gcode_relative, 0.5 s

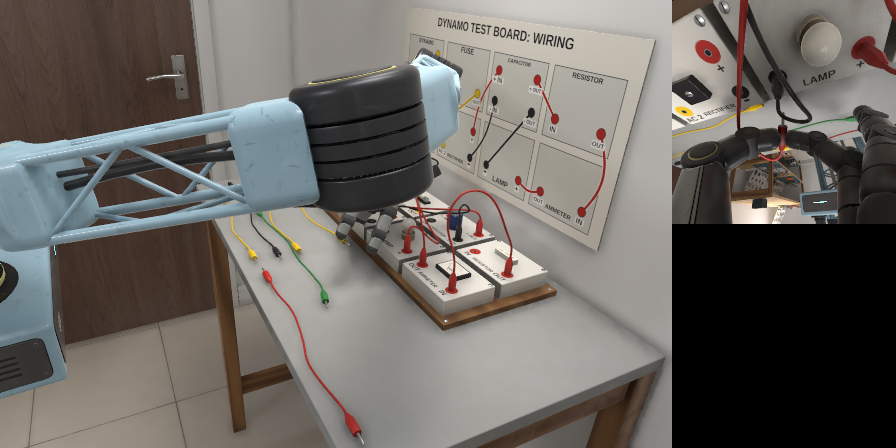R 676 93 80, -43 14 -89, -43 -90 7, 4, tips 0 -16 158, 30 94 177, 0 11 161, -30 94 176. Camera 241 -652 503, 42 79 -46, 89 -46 0

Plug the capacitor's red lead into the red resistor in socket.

G91 G1 X-0.3 Y0.6 Z-27.9 A0.0 B0.0 C0.0 S0.0
